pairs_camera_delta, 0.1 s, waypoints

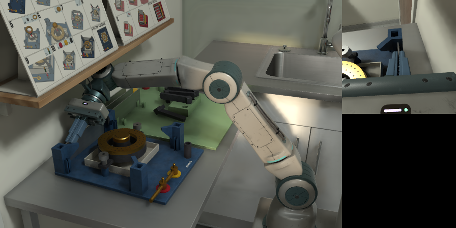R -272 71 1118, -34 82 -46, -91 -17 37, 2. Base. Camera 623, -1 -90 -43

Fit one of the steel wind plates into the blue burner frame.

position x=+1 y=+5 z=+2 rotation rx=+0.0 ry=-0.2 rz=+0.6 grip=-2 | base forward=+0 left=+0 turn_left=+0.0
